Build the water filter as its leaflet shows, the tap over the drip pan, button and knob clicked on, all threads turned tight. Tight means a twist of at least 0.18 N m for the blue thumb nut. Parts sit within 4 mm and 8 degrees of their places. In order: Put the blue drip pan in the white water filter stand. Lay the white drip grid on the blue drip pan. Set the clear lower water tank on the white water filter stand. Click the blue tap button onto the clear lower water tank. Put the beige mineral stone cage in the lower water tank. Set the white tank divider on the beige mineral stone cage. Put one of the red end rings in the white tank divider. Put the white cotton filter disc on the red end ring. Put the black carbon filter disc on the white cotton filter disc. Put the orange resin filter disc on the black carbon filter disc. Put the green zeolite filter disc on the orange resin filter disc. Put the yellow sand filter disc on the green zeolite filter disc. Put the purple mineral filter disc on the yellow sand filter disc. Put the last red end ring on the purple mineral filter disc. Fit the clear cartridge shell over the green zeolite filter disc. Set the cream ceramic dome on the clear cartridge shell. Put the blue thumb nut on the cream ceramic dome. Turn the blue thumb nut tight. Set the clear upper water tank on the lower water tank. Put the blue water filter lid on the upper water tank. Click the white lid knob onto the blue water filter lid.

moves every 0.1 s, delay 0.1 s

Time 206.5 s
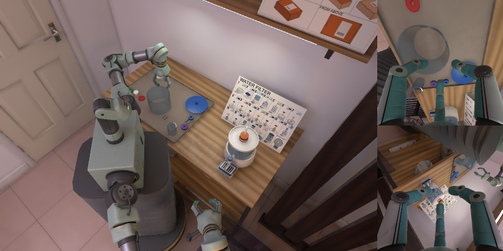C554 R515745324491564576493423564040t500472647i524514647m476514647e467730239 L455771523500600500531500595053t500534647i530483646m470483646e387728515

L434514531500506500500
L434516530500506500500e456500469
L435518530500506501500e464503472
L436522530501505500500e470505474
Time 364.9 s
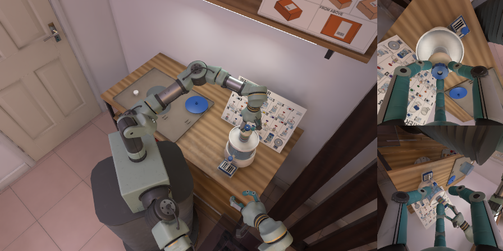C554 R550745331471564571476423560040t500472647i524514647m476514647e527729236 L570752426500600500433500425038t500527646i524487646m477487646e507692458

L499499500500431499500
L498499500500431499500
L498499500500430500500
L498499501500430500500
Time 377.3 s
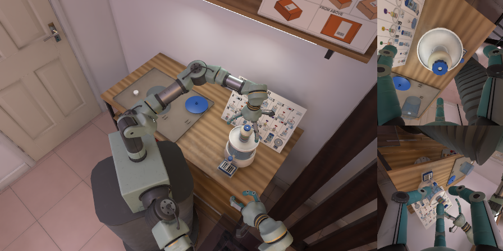C554 R550745331471564571476423560040t500472647i524514647m476514647e527729236 L570748426500600500533500406142t500593640i581453640m420454640e506690458

L446499540500498500500
L443509543
L443513542
L443514541500499501500
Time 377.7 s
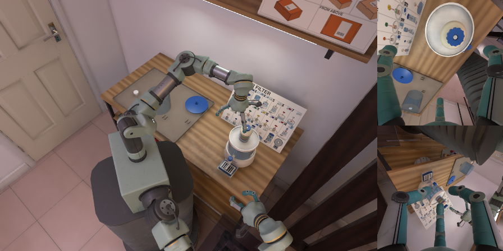C554 R550745331471564571476423560040t500472647i524514647m476514647e527729236 L554745438501600500534500406142t500593640i581453640m420454640e492689473

L443514541500498501500
L442515542
L442515542
L442514542500499500500
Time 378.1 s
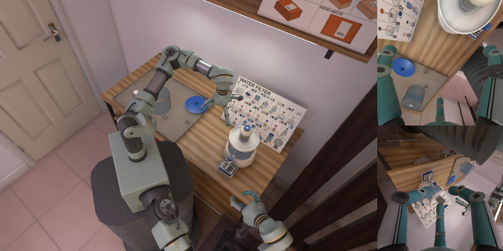C554 R550745331471564571476423560040t500472647i524514647m476514647e527729236 L535750451500600500536500407142t500593640i581453640m420454640e474693488

L443514542
L443514542500498500500
L443515542
L443514542500498501500
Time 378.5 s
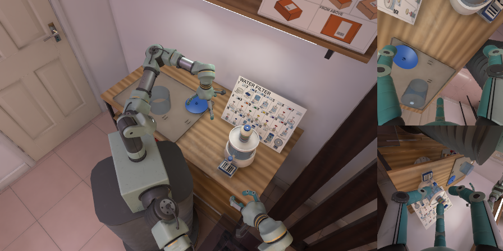C554 R550745331471564571476423560040t500472647i524514647m476514647e527729236 L516755465501600500537500407142t500593640i581453640m420454640e453699497

L443514541
L443514541
L443515541500499501500
L443515541501498501500
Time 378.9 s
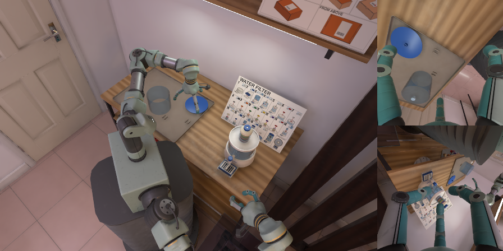C554 R550745331471564571476423560040t500472647i524514647m476514647e527730236 L497760479500600500539499408142t500593640i581453640m420454640e431707501

L444514541
L444514541501498500500
L444514541
L443514542500498500500
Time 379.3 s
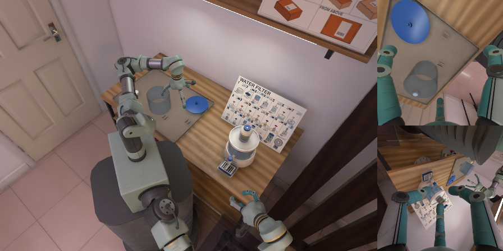C554 R550745331471564571476423560040t500472647i524514647m476514647e527730236 L479766492500600500540500408142t500593640i581453640m420454640e410720499

L443514542
L443514542
L444514541501499501500
L452516535501499501500e469507482
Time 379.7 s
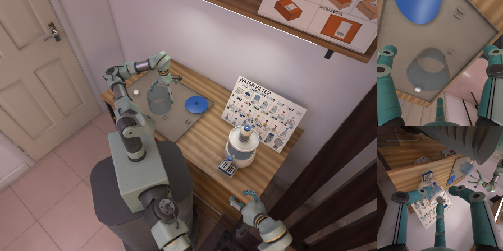C554 R550745331471564571476423560040t500472647i524514647m476514647e527730236 L460771506501600499542499409142t500593640i581453640m420454640e393731493

L464519526
L478517515501499501500
L490511507
hold
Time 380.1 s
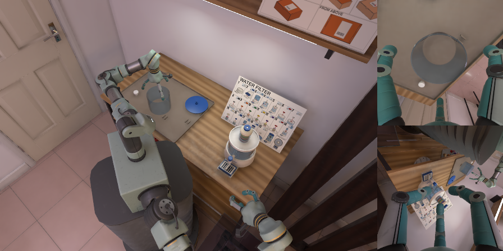C554 R550745331471564571476424560040t500472647i524514647m476514647e527730236 L447777516500600499542499409142t500593640i581453640m420454640e384734487

hold
hold
L499498499
hold
L499505499
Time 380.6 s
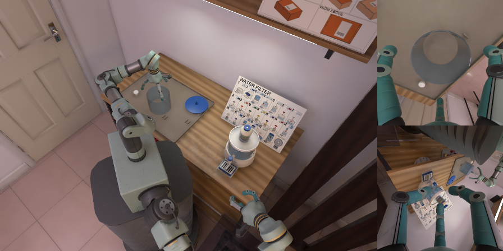C554 R550745331471564571476424560040t500472647i524514647m476514647e527730236 L446778517500600500543500410142t500593640i581453640m420454640e384734487

L500516498
L501524498
L500524498
L500519499
